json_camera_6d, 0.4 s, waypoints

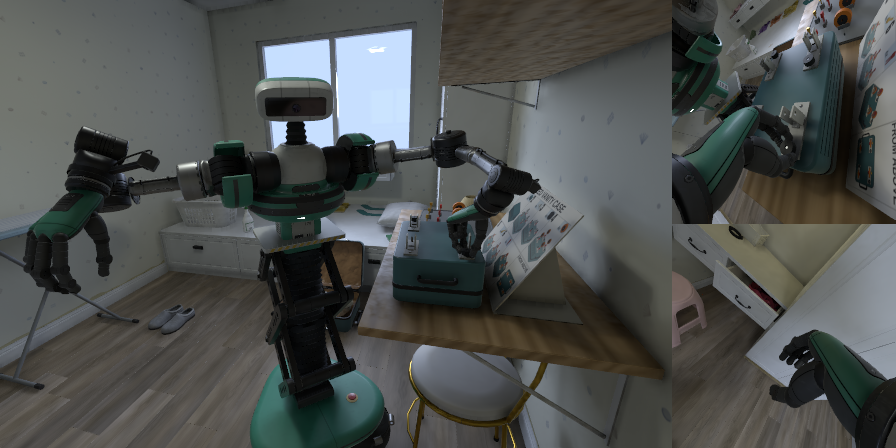R -396 84 513, 5 95 30, -17 30 -94, 42, tips 15 18 125, 21 75 125, 4 76 125, -12 76 122, -28 78 109. L 333 65 816, 3 95 31, 40 27 -88, 17, tips 16 -31 125, 25 -63 125, 5 -62 125, -10 -43 56, -22 -42 51. Base. Camera 1336, -4 -95 -30
{"right": {"position": [-0.396, 0.084, 0.513], "rotation": [0.983, 0.004, -0.182, -0.175, 0.303, -0.937], "gripper": 0.042, "thumb": [0.015, 0.018, 0.125], "index": [0.021, 0.075, 0.125], "middle": [0.004, 0.076, 0.125], "ring": [-0.012, 0.076, 0.122], "little": [-0.028, 0.078, 0.109]}, "left": {"position": [0.333, 0.065, 0.816], "rotation": [0.917, -0.149, 0.371, 0.399, 0.270, -0.877], "gripper": 0.017, "thumb": [0.016, -0.031, 0.125], "index": [0.025, -0.063, 0.125], "middle": [0.005, -0.062, 0.125], "ring": [-0.010, -0.043, 0.056], "little": [-0.022, -0.042, 0.051]}, "base": [0.000, 0.000, 0.000]}

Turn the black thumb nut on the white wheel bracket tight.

{"right": {"position": [-0.396, 0.084, 0.514], "rotation": [0.983, 0.004, -0.182, -0.175, 0.303, -0.937], "gripper": 0.042, "thumb": [0.015, 0.019, 0.124], "index": [0.021, 0.075, 0.125], "middle": [0.004, 0.076, 0.125], "ring": [-0.012, 0.076, 0.122], "little": [-0.028, 0.078, 0.109]}, "left": {"position": [0.333, 0.065, 0.817], "rotation": [0.917, -0.150, 0.371, 0.399, 0.269, -0.877], "gripper": 0.028, "thumb": [0.017, -0.024, 0.125], "index": [0.026, -0.069, 0.125], "middle": [0.005, -0.069, 0.125], "ring": [-0.010, -0.042, 0.057], "little": [-0.022, -0.041, 0.052]}, "base": [0.000, 0.000, 0.000]}
